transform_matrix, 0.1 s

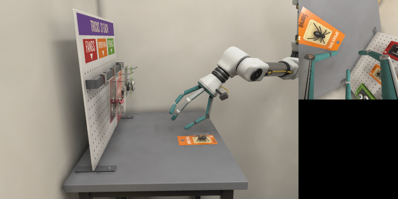R 472 -288 896, 69 -18 -70, 66 -24 71, 80, tips 0 -46 200, 39 23 199, -40 23 199. Base. Camera 808 487 1192, -28 -93 -25, -95 30 -5
matrix: 0.299 0.659 0.690 0.472 0.953 -0.241 -0.182 -0.288 0.046 0.712 -0.701 0.896; gripper: 0.080; thumb: 0.000 -0.046 0.200; index: 0.039 0.023 0.199; middle: -0.040 0.023 0.199
base: 0.000 0.000 0.000

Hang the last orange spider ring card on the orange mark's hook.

matrix: 0.308 0.803 0.511 0.447 0.949 -0.298 -0.103 -0.267 0.070 0.517 -0.853 0.885; thumb: 0.000 -0.047 0.200; index: 0.040 0.023 0.199; middle: -0.040 0.023 0.200
